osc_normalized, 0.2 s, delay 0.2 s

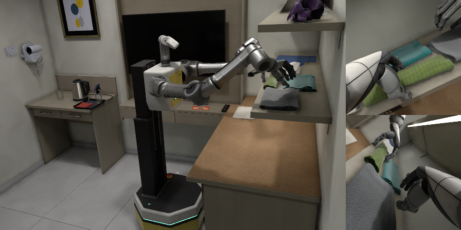R 829 -306 468, 55 25 -80, 13 92 38, 40, tips 14 22 134, 25 78 135, 6 78 136, -11 79 131. L 738 -78 413, 10 -26 -96, -99 0 -11, 70, tips 12 -8 134, 25 -94 135, 7 -93 135, -12 -95 131. Base. Camera 872 -1828 887, -37 86 -36, 93 37 -7

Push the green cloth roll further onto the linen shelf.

[0.000, 0.000, 0.000, 0.000, 0.000, 0.000, 0.24, 0.000, 0.000, 0.000, 0.000, 0.000, 0.000, 0.000, 0.000, 0.000, 0.000, 0.000, 0.000, 0.001, 0.002, 0.049, 0.000, 0.000, 0.000, -0.35, 0.000, 0.000, 0.000, 0.000, 0.000, 0.000, 0.000, 0.000, 0.000, 0.000, 0.000, 0.000, 0.000, 0.000, 0.000]
